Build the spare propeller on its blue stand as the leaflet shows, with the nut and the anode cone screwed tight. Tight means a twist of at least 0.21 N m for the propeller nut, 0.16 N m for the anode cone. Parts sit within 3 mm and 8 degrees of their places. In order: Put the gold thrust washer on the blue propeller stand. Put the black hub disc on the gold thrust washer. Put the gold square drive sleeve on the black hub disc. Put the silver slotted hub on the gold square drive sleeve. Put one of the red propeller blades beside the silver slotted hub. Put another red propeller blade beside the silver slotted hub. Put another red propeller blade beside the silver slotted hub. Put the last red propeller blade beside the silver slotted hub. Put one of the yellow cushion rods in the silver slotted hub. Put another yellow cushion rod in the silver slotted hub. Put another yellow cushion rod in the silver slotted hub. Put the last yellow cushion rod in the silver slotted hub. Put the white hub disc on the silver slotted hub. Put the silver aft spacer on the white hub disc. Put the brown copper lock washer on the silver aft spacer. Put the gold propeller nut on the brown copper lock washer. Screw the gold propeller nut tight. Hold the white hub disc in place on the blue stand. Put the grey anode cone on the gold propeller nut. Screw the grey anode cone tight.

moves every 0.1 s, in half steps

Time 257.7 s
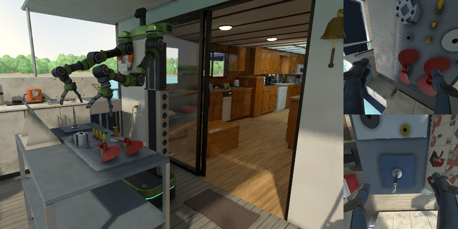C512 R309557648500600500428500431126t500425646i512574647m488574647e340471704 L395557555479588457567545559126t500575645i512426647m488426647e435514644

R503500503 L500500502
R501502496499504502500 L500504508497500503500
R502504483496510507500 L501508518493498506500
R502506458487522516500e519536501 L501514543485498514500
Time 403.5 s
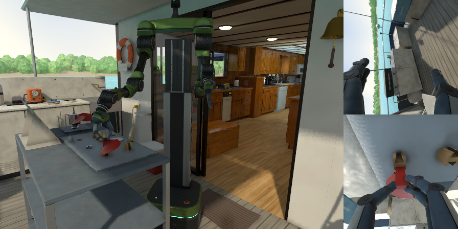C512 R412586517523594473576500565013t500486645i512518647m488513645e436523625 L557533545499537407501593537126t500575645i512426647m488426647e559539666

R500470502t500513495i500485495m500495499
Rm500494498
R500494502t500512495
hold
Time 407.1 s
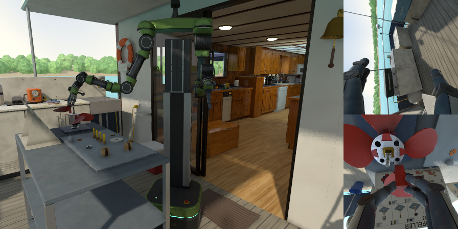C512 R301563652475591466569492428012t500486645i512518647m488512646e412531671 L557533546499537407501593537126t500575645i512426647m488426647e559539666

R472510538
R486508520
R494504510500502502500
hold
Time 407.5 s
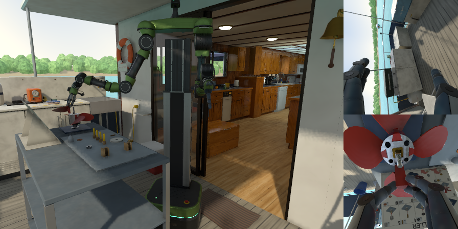C512 R298564656473591467567493426012t500486645i512518647m488512646e409530672 L557533545499537407501593537126t500575645i512426647m488426647e559539666

R502500501
hold
hold
R502502500
R504506499498500500500
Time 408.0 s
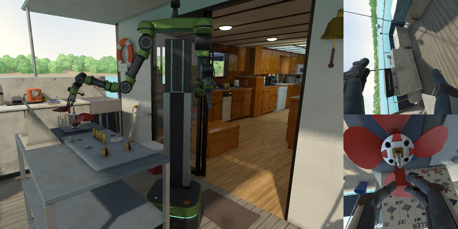C512 R299564656473590467567493426012t500486645i512518647m488512646e409530672 L557533545499537407501593537126t500575645i512426647m488426647e559539666

R504510499
R504514499t500511496i500483493m500495498
R502514500
R502516500
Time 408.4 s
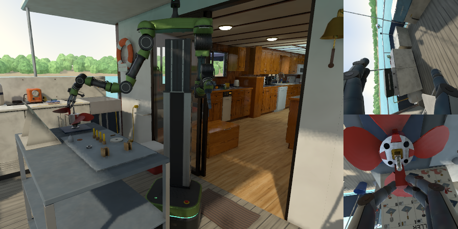C512 R299566656473590466567492426012t500486645i512518647m488512646e410530672 L557533545499537407501593537126t500575645i512426647m488426647e559539666

R502514501
R502516501
R502514501
R502516501
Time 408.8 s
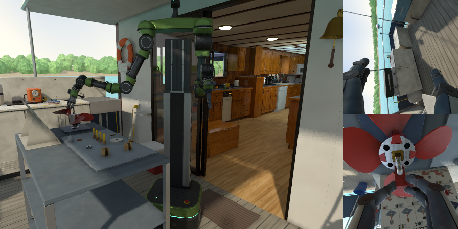C512 R299569656473590466567492426012t500486645i512518647m488512646e410530672 L557533545499537407501593537126t500575645i512426647m488426647e559539666

R502514500
R502516500
R502514500
R502516501
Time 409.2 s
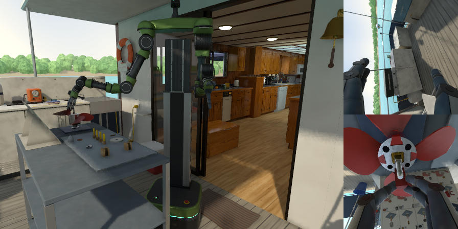C512 R299571655473590466567492426012t500486645i512518647m488512646e411530672 L557533545499537407501593537126t500575645i512426647m488426647e559539666

R502516501
R502516501
R500514502
R500514502
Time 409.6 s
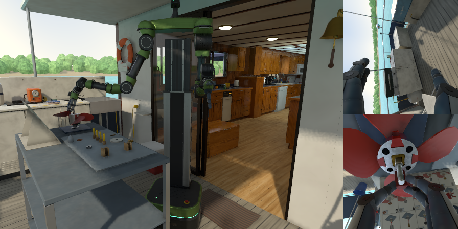C512 R299573656473590466567492426012t500486645i512518647m488512646e411531672 L557533545499537407501593537126t500575645i512426647m488426647e559539666

R502514501
R502514500
R502514500
R502514500
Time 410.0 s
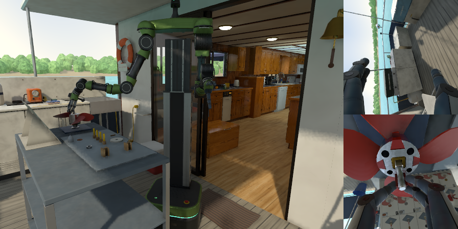C512 R299576656473590466567492426012t500486645i512518647m488512646e411531672 L557533545499537407501593537126t500575645i512426647m488426647e559539666

R502514500
R502516501
R502514501
hold
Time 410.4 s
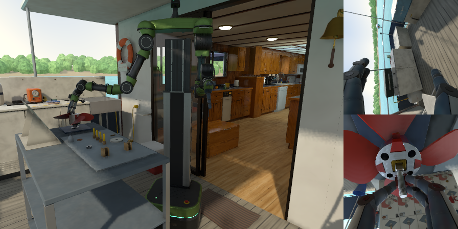C512 R299578656473590466567492426012t500486645i512518647m488512646e411531672 L557533545499537407501593537126t500575645i512426647m488426647e559539666

hold
hold
R500502500t500506498i500491497m500498499
Rt500499500i500499500m500499500
Rt500498500i500501500m500502500
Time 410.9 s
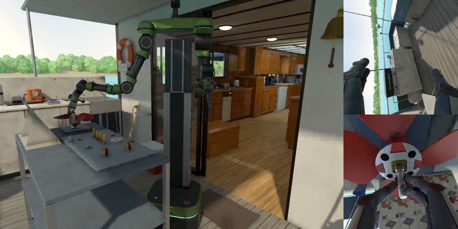C512 R299578656473590466567492426014t500485645i512518647m488513646e411531672 L557533546499537407501593537126t500575645i512426647m488426647e559539666

Rt500497500i500503500m500503500
Rt500497500i500504500m500504500
Rt500494500i500506500m500507500
Ri500504500
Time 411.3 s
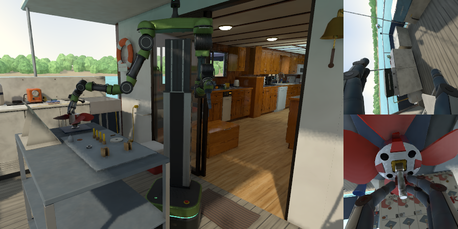C512 R299578655473590466567492426022t500481646i512522647m488517646e411531672 L557533545499537407501593537126t500575645i512426647m488426647e559539666

Rm500505501
Ri500498500
hold
R502496501m500501500
R502484501
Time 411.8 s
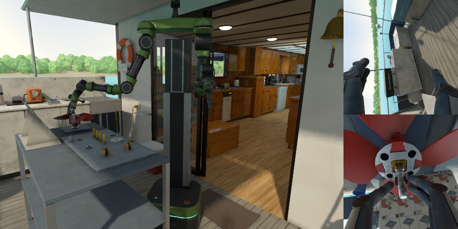C512 R299578656473590466567492426028t500477646i512522647m488521647e411531672 L557533545499537407501593537126t500575645i512426647m488426647e559539666

R502464501
R500438500
R500426500
R500434500
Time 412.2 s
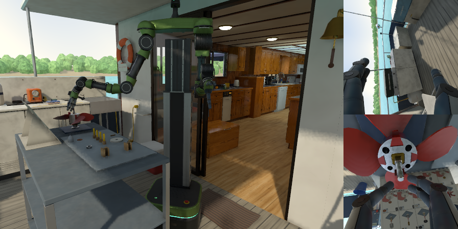C512 R299570656473590466567493426028t500477646i512522647m488522647e411530672 L557533545499537407501593537126t500575645i512426647m488426647e559539666

R502456501
R502476501
hold
hold
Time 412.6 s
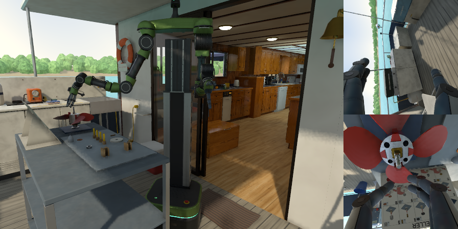C512 R299564656473590466567492426028t500477646i512522647m488522647e410530672 L557533545499537407501593537126t500575645i512426647m488426647e559539666

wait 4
R502502500
hold
hold
R497508503505500497500
R489516505512500491500
R480528509521500484500
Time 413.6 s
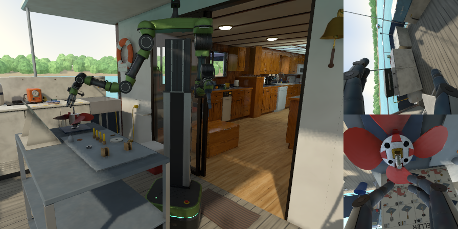C512 R298565656475591468567493426028t500477646i512522647m488522647e408529672 L557533546499537407501593537126t500575645i512426647m488426647e559539666

R472536511526500479500
R472538511527500477500
R476538510526500479500
R485534508
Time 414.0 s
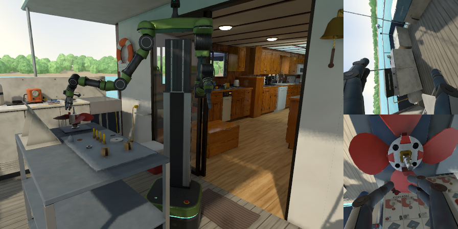C512 R294571658486597482566496425028t500477646i512522647m488522647e399523669 L557533545499537407501593537126t500575645i512426647m488426647e559539666

R495532503
R500530502
R502530500502500500500
R502526500
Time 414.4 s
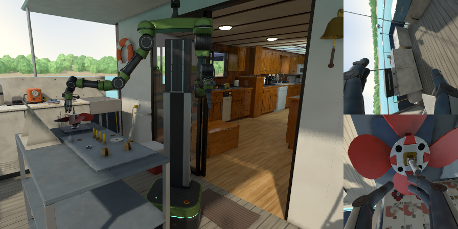C512 R293576658489598486566497425028t500477646i512522647m488522647e396522668 L557533545499537407501593537126t500575645i512426647m488426647e559539666

R500520500
R500514502
hold
hold
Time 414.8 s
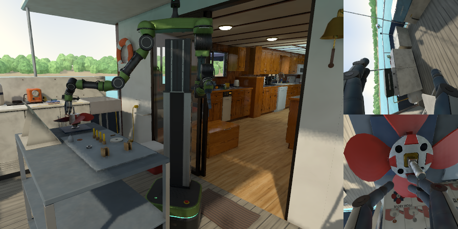C512 R293579658489598486566497425028t500477646i512522647m488522647e396521668 L557533545499537407501593537126t500575645i512426647m488426647e559539666

R502504501i500500499
hold
hold
R502488501
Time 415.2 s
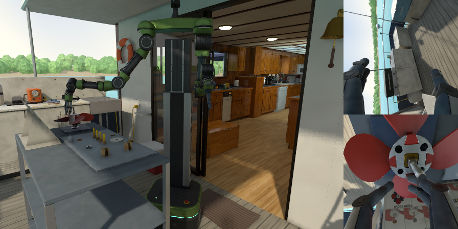C512 R293579658489598486566497425028t500477646i512522646m488522647e396521668 L557533545499537407501593537126t500575645i512426647m488426647e559539666

R502472501
R500442502
R500424502
R500426500
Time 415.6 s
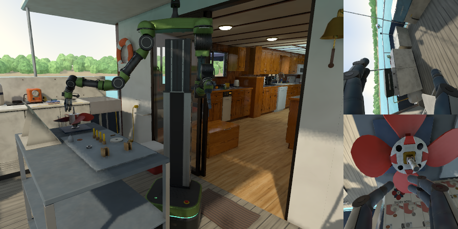C512 R293572658489598486566497425028t500477646i512522646m488522647e396521668 L557533545499537407501593537126t500575645i512426647m488426647e559539666

R502444500
R502468500
hold
hold
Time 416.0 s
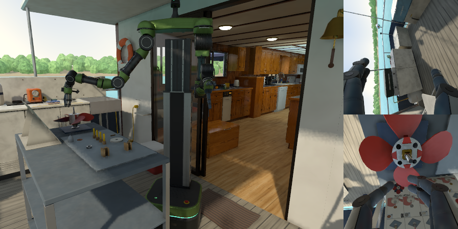C512 R293564658489598486566497425028t500477646i512522646m488522647e395521668 L557533545499537407501593537126t500575645i512426647m488426647e559539666

hold
hold
R502488501
R508476500
R530464495501502498500
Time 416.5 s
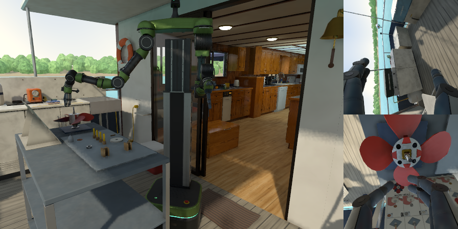C512 R293563658489598486566497425028t500477646i512522646m488522647e395521668 L557533545499537407501593537126t500575645i512426647m488426647e559539666

R559464487505502497500
R585484478507502494500
R605510473508502492500
R610536472510502491500
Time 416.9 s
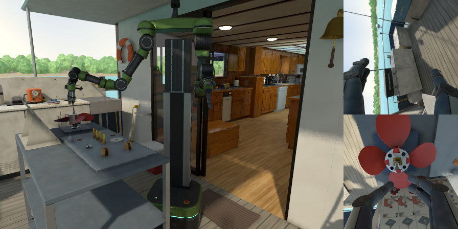C512 R305559655491599489565498424028t500477646i512522646m488522647e403526666 L557533545499537407501593537126t500575645i512426647m488426647e559539666

R610554472510502491500
R605564473510502491500
R601572474508500490500
R595576478508500492500
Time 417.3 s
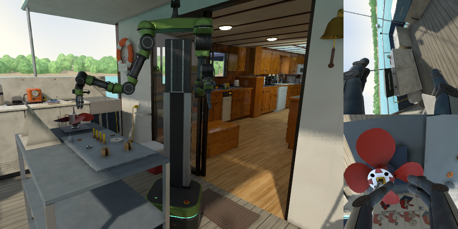C512 R322568651495600495564499423028t500477646i512522646m488522647e416532666 L557533545499537407501593537126t500575645i512426647m488426647e559539666

R588576480506500492500
R572572484507500494500
R555562488505500495500
R535548493
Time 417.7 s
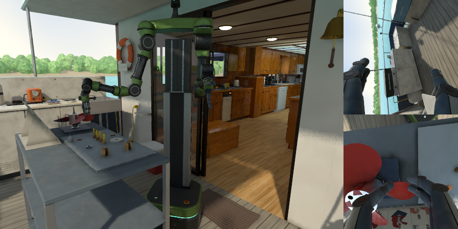C512 R334579649498600499564500423028t500477646i512522646m488522647e426536667 L557533545499537407501593537126t500575645i512426647m488426647e559539666

R522536497
hold
R504510499
hold
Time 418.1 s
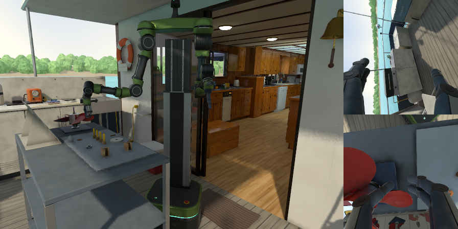C512 R338584648500600500564500423028t500477646i512522646m488522647e428536668 L557533545499537407501593537126t500575645i512426647m488426647e559539666

hold
hold
R500502498
R497502495
R494502491
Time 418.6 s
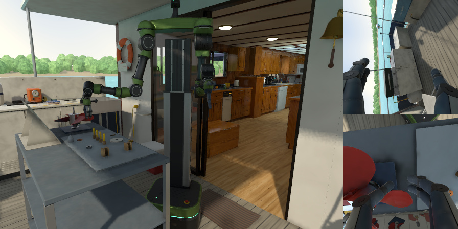C512 R337585647500600500564500423028t500477646i512522646m488522647e428536668 L557533545499537407501593537126t500575645i512426647m488426647e559539666

R491500490
R492500492
R492500494
hold
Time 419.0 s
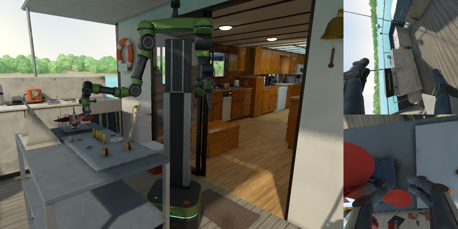C512 R336584646500600500564500423028t500477646i512522646m488522647e426536667 L557533545499537407501593537126t500575645i512426647m488426647e559539666

hold
hold
hold
R503492505
R506478509t500499500
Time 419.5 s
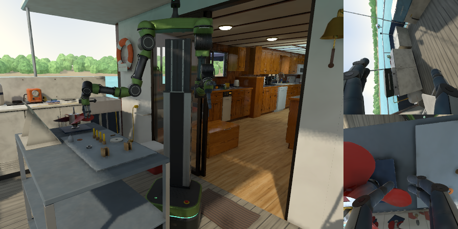C512 R336584646500600500564500423028t500477646i512522646m488522647e426536667 L557533545499537407501593537126t500575645i512426647m488426647e559539666

R505448513
R498422517
R481406521
R465406523
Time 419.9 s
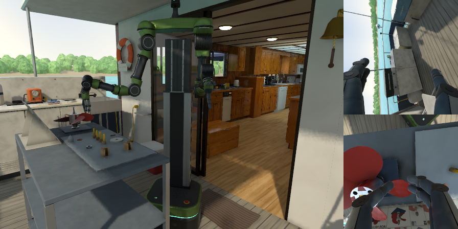C512 R335571648499600500564500423029t500476646i512522646m488522647e425535667 L557533545499537407501593537126t500575645i512426647m488426647e559539666

R451424525
R447448526
R454472522
R467488517
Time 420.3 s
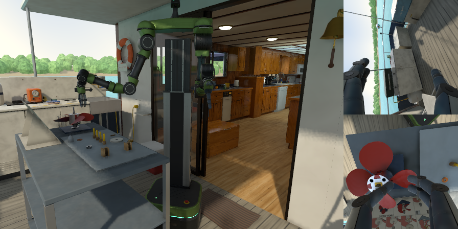C512 R326563652500600500564500423029t500476646i512522646m488522647e417532666 L557533545499537407501593537126t500575645i512426647m488426647e559539666

hold
R493500504
hold
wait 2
R510496491500498500500t500504500i500497501m500496500
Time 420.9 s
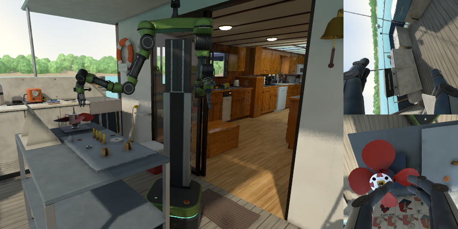C512 R325563653500600500564500423029t500476646i512522646m488522647e415532665 L557533545499537407501593537126t500575645i512426647m488426647e559539666

R521492478500496500500i500496501
R542494448500494500500t500504500
R562500420500490500500t500504499i500497499m500497499
R581510397500488500500t500501500i500499500m500499500
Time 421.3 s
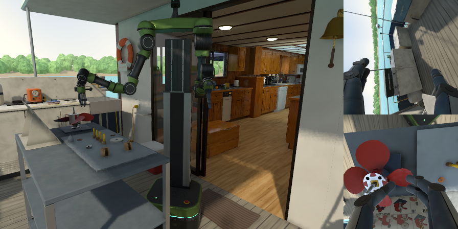C512 R330562646500600500567500425021t500481645i512519647m488518646e418533664 L557533546499537407501593537126t500575645i512426647m488426647e559539666

R590518384500486500500
R595524379500484500500
R597528378500482498500
R597530376500480498500
